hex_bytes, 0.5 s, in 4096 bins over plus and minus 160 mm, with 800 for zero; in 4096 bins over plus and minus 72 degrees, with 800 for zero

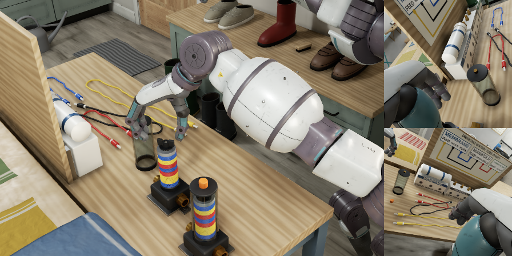R 75 515 1364, 0 100 0, -96 0 -29, 119, tips 21 -14 152, 30 130 154, 6 130 155. L -101 668 910, 0 100 -1, 97 0 -23, 62, tips 21 -18 153, 30 -104 155, 6 -98 154. Camera 859, -3 59 81, 100 5 0

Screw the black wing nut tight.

8008008008008008000008008008008008008008008008007B57B88037FC8027DDA138007D08007FF87680080184B800
